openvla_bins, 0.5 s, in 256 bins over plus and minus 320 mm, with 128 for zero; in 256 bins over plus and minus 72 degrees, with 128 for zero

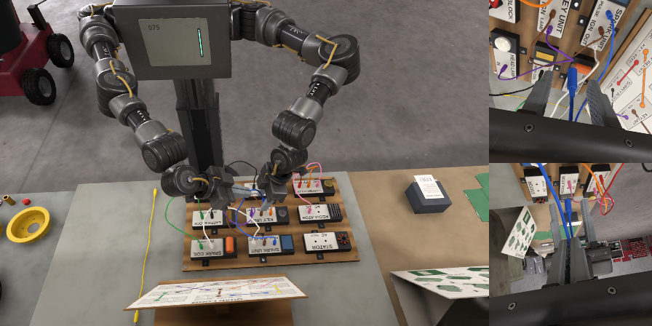R 3 83 833, 75 19 64, -31 -75 59, 3. L 57 114 907, -28 63 73, 14 78 -61, 44. Base. Camera 1032, 0 -62 -79

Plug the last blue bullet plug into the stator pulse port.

128 128 128 128 128 128 0 128 128 128 128 128 128 0 128 128 128
